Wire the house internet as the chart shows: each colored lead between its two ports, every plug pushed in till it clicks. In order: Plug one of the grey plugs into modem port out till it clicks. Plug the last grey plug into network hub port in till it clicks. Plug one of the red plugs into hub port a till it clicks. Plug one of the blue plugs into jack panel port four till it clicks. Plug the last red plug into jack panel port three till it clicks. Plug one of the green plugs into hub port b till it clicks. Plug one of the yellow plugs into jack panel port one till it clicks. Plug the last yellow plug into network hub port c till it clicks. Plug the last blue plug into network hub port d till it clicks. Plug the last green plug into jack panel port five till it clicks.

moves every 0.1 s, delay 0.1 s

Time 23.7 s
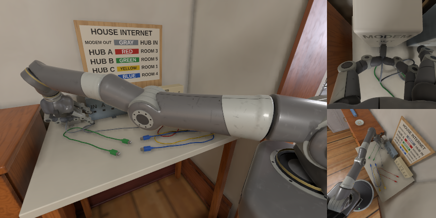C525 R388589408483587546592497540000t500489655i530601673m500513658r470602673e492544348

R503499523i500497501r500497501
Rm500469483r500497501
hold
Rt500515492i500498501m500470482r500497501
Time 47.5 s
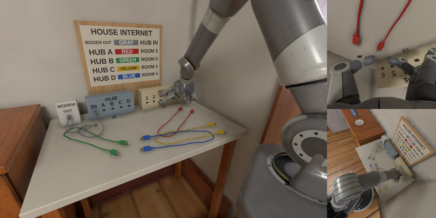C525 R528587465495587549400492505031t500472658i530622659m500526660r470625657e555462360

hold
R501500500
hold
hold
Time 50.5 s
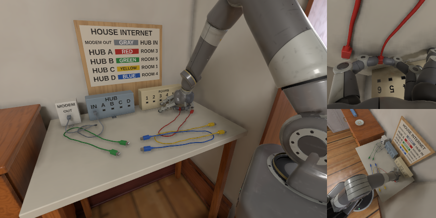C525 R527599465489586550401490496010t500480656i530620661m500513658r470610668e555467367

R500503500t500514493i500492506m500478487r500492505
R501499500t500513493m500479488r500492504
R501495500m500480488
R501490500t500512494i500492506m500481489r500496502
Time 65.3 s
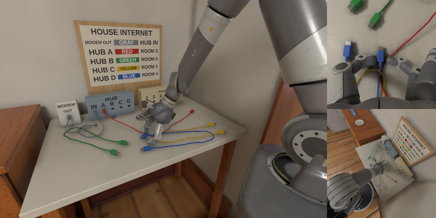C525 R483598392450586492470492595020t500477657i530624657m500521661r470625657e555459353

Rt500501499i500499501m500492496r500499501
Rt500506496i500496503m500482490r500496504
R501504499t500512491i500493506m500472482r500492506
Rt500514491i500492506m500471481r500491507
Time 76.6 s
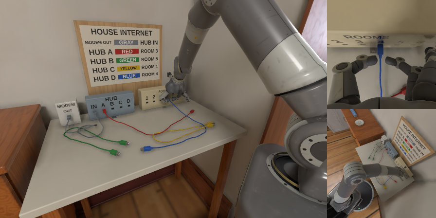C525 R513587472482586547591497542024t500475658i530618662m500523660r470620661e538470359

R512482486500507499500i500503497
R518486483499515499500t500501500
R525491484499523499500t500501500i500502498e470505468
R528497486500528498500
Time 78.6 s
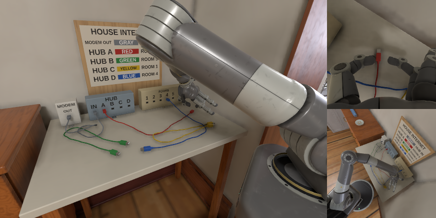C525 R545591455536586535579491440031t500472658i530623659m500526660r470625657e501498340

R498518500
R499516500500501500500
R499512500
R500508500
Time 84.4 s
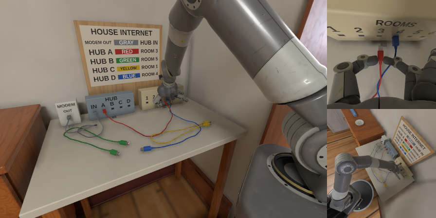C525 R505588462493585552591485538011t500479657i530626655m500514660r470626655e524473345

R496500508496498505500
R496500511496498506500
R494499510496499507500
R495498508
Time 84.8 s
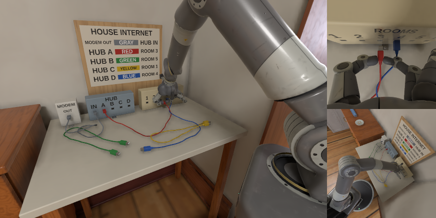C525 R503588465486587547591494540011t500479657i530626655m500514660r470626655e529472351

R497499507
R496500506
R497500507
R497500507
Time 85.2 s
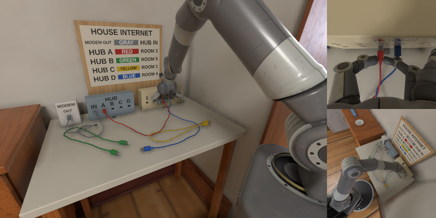C525 R501587469483587546592496540011t500479657i530626655m500514660r470626655e530474355

R497500506
hold
hold
R499501503500499500500
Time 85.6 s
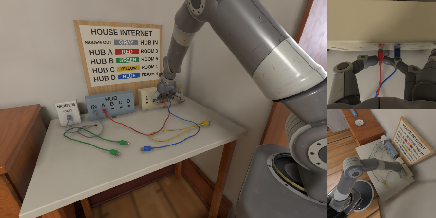C525 R501587469483587546592496540011t500479657i530626655m500513660r470626655e529475356

hold
hold
R499500502t500503499m500495498
R499500501t500501499m500498499
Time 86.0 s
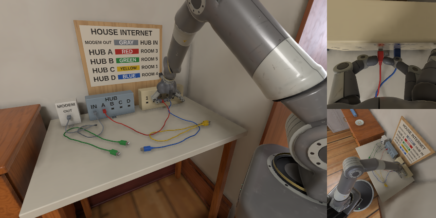C525 R501587469483587546591496540011t500479657i530626655m500513660r470626655e529475356

Rt500499500m500501500
R500501500t500498500m500502500
R502501497t500497500m500503500
R505502493501500501500t500496500m500504500
R506502490
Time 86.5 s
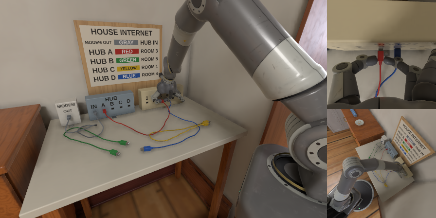C525 R501588469483587546591496541016t500477657i530626655m500516660r470626655e531473355

R506502491t500499500m500503500
R503502495t500501500i500499501m500504500r500499501
Rt500501501m500503500
hold
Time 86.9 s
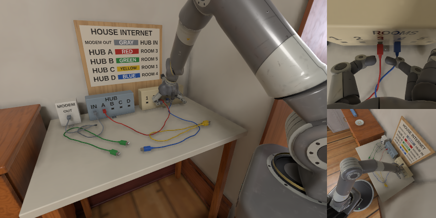C525 R503588466482587547591497541022t500475657i530626656m500521660r470626656e532471354

Ri500499501r500499501
Rt500505500m500496500
Rt500506500m500495500
Rm500495500
Rt500504500m500495500
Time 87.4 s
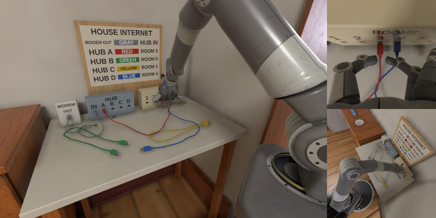C525 R503588466482587547591497541015t500480658i530625657m500518660r470625657e532472354

Rt500503500m500495500
Rt500503500m500495500
Rt500504500m500495500
Rt500504500m500495500
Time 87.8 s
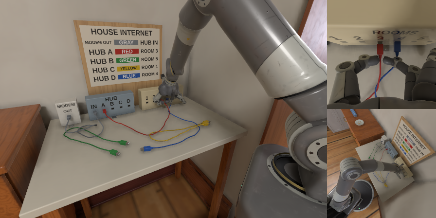C525 R503588466482587547591497541006t500483658i530625657m500512660r470625657e532472354

Rt500504500m500495500
Rt500499500m500495500
Rt500506496i500498502m500490494r500497503
Rt500513492i500495505m500481487r500495505
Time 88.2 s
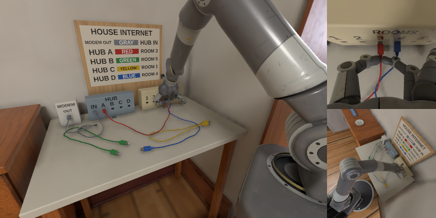C525 R503588465482587547591497541001t500484659i530625657m500509661r470624657e532471354

Ri500492507r500493506
Ri500492506r500492506
Rt500513492i500494505m500481487r500492506
Ri500495504r500492506
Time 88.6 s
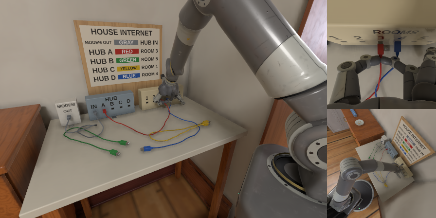C525 R503589465482587547591497541000t500486658i530617663m500508660r470617663e532472354

Rt500514492i500495504m500480487r500492505
R499499503t500514491i500498502m500479486r500494504
R498499506m500478485r500495503
R496499509t500515491r500495503
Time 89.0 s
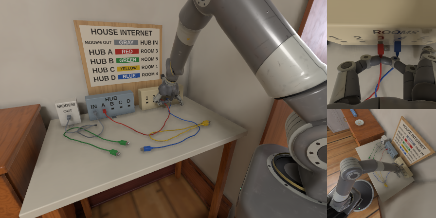C525 R503588466482587546591497541000t500486658i530612668m500508660r470608670e532472355

R495499511t500515490i500500499m500477484
R495500512t500513492m500480487r500496502
R495499513t500512493i500502498m500482489r500499501
R493498516
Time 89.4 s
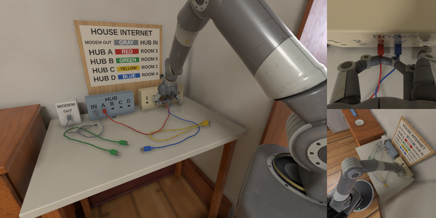C525 R502589467483587546591497541000t500487658i530607671m500508659r470603672e531473356

R493498518t500513493i500506496m500480488r500501499
R493498518
Rt500514493m500479488
Rt500514492m500478487r500499500
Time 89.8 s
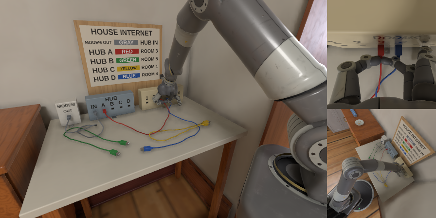C525 R502589467483587546591497541000t500487657i530609670m500508659r470603672e530474357

hold
R494497516r500499501
R496497511501499500500t500508495i500504497m500486492r500505497
R499496505t500495500i500505496m500504498r500514492
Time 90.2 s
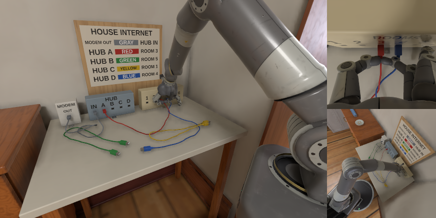C525 R502589467483587546591497541000t500487657i530611668m500508659r470602672e531474356

R501496502t500487501i500512490m500516501r500516489
R502495498t500486502i500512490m500518502r500515488
R503491494t500486502i500511491r500510491
R504487490499499500500t500492501i500509492m500506501
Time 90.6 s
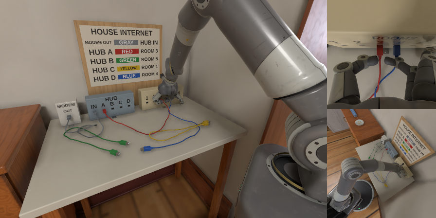C525 R502587467482586547591496541025t500475658i530619662m500523660r470620661e532471354

R504485485498498499500t500498499i500505496m500501500r500503498
R501484479495496497500
R492486467491491494500
R483489457488488492500t500501501
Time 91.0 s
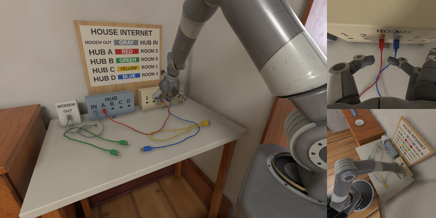C525 R503581459482589542589496546032t500471657i530624657m500526660r470625657e535466347

R476494451486486490500
R471498449485485488500
R469501449485484486500
R468503449486484486500
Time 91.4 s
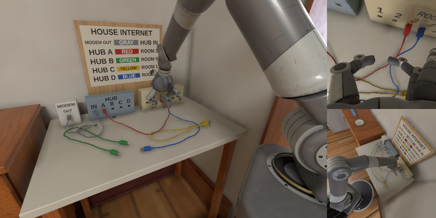C525 R493578437491598520576494565031t500472658i530625657m500526660r470624657e530467340

R467503449487484485500
R467503449488484484500
R467503449489484484500
R467504448489483483500
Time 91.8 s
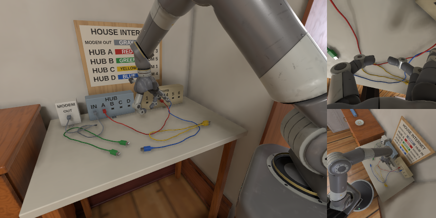C525 R479579414511599503556492583031t500472658i530625657m500526660r470624657e521472336

R467504448491483482500
R467506448492484482500
R470509451493485483500
R474512458494486485500
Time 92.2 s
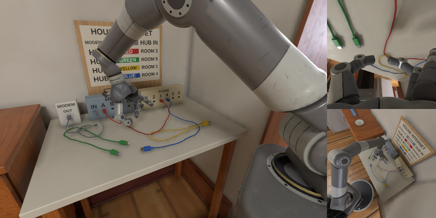C525 R466581391536593497531491595031t500472658i530625657m500526660r470624657e508484331

R481517470496489488500
R489519482498493492500
R496513492
hold
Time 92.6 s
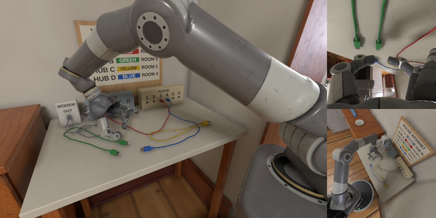C525 R460588380551586499516491598031t500472658i530625657m500526660r470624657e501494328

R500500500499500500500
hold
hold
hold
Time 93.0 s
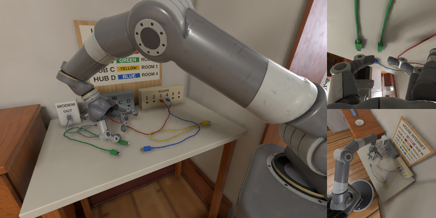C525 R459588380551586499516492598031t500472658i530625657m500526660r470624657e501494329

R501502501501510500500
R500505502501520500500
R500508504500526500500
R500510503500527501500
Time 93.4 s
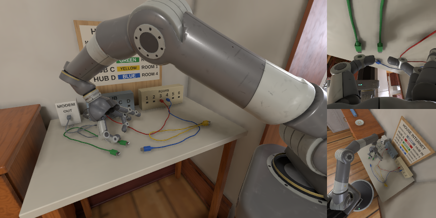C525 R459589380550586490535491593031t500472658i530625657m500526660r470624657e500498333

R500513501500522501500
R500515501500515500500
R500516501500508500500
R500514501
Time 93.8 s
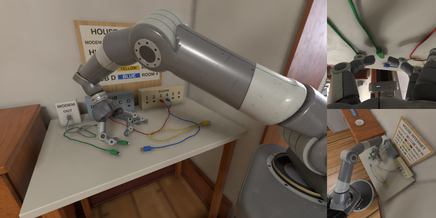C525 R459596380545586476561491579031t500472658i530625657m500526660r470624657e499502338

R500509500
R500505499
R501505500
Rt500499501
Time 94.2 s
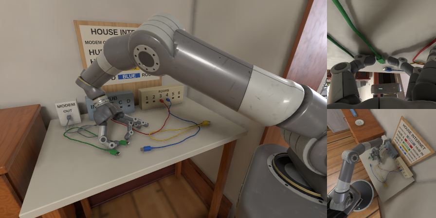C525 R459598380543586475562492578030t500473657i530625657m500526660r470624657e499503338

hold
hold
Rt500506502m500492500
Rt500510501m500488500
Rt500510501
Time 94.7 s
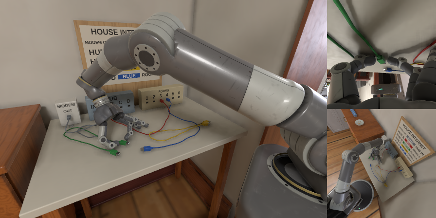C525 R459598380543587475562492578027t500474657i530625657m500524660r470624657e499502338

Rt500507501m500495500
Rt500498500i500499501m500494497r500499501
Rt500504496i500496504m500483489r500494505
Rt500510493i500493506m500474482r500493506
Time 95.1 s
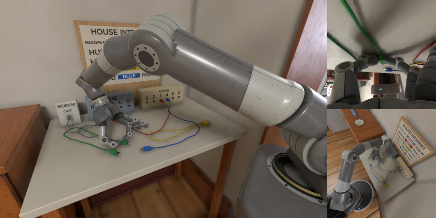C525 R459599380543587475562492578014t500480656i530624657m500517661r470624658e499503338

Rt500513492i500491507m500474482r500492506
Rt500516492i500489509m500474483r500492506
Ri500489509m500474484r500492506
Ri500490508r500492505
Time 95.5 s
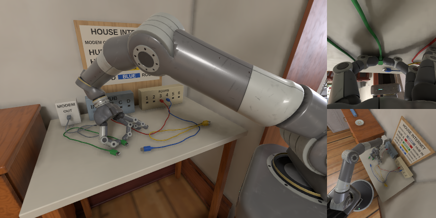C525 R459599381544587477562489578010t500480655i530619662m500513659r470614665e498503337

Ri500490507r500492505
R500503498t500514493i500490507m500476484r500492505
R500501498t500513494m500478486r500492505
R500497497t500512494m500479487r500492504
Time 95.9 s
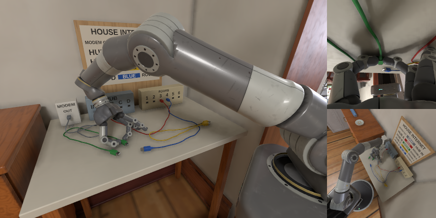C525 R459598381545587478562488578010t500480656i530616664m500513659r470604672e498503337

R500493497i500493505m500480488
R500489498t500511495r500496502
R500484500498497501500t500512495m500479488r500496501
R500481502498492500500t500511495m500481489
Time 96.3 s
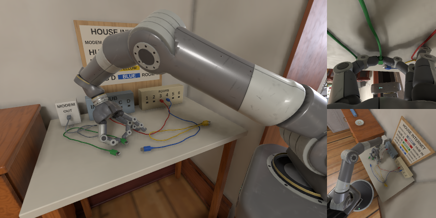C525 R459595380544586476561490578010t500480656i530605672m500513659r470597675e500500337

R498480505499485500500t500508498i500502499m500486493r500496502
R497481508500478500500t500505499m500490496
R496481511500473500500i500503498r500499501
R494484514500470499500m500489494
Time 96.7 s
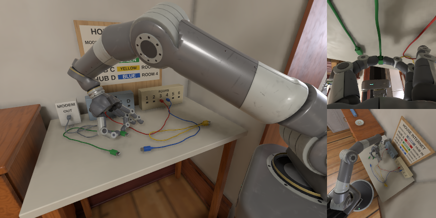C525 R458586383549587488538491592011t500480657i530605672m500514661r470593677e501497335

R493488515501468499500t500507497i500502499m500487493r500501499
R493490516501467500500m500486492
R494492516501467500500t500508496
R494494517501468500500t500509496m500485491
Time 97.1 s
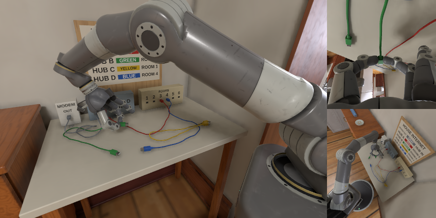C525 R456581390550586510496490599011t500480657i530606672m500514661r470593677e502494332

R493496517501468501500i500501499r500501500
R493497517501467501500
R493498517502467501500t500508496i500499500
R492499518501468501500i500497502
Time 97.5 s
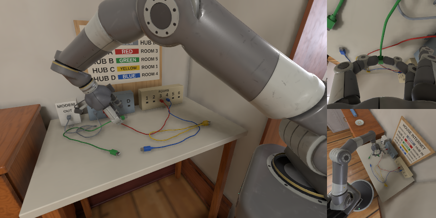C525 R452579399536586536443489582010t500480657i530607671m500514661r470595676e508484327

R493500518501468501500i500495503
R493501518501468502500
R493501517500468502500
R493502518500468501500
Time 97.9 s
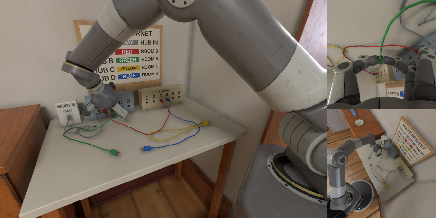C525 R448579407516586549414488550010t500480657i530603673m500514661r470595676e514477328

R493504519500467501500
R493505519500467502500
R493506520500468502500
R493508520500469502500e518495528
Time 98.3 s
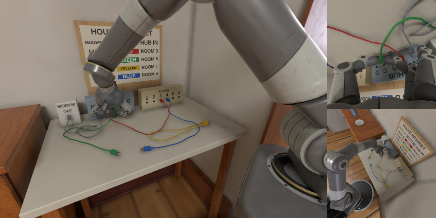C525 R443581416487586550401487496010t500480657i530602673m500514661r470595676e525470337

R493509520499472502500e516499531
R493510519499476502500
R494510517499480502500
R495511514499486501500
